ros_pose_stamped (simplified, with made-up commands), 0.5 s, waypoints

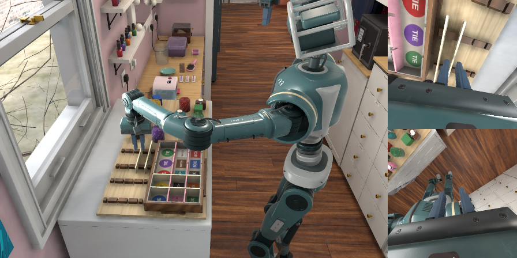R 290 -250 426, 1 0 -100, -1 -100 0, 30. L 550 379 77, 0 -1 -100, 89 46 -1, 15. Base. Camera -104 1172 843, 39 -73 -56, -89 -47 0
right_pose: {position: {x: 0.2897, y: -0.2503, z: 0.4256}, orientation: {x: -1.000, y: 0.005, z: -0.003, w: 0.002}}
right_gripper: {position: 0.0304}
left_pose: {position: {x: 0.5500, y: 0.3790, z: 0.0766}, orientation: {x: 0.518, y: 0.855, z: -0.005, w: 0.001}}
left_gripper: {position: 0.0153}
base: {forward: 0.0000, left: 0.0000, turn_left: 0.000}

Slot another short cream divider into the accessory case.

right_pose: {position: {x: 0.2894, y: -0.2502, z: 0.4256}, orientation: {x: -1.000, y: 0.005, z: -0.003, w: 0.002}}
left_pose: {position: {x: 0.5514, y: 0.3781, z: 0.0321}, orientation: {x: 0.537, y: 0.844, z: 0.001, w: -0.001}}
base: {forward: -0.0001, left: 0.0000, turn_left: 0.000}
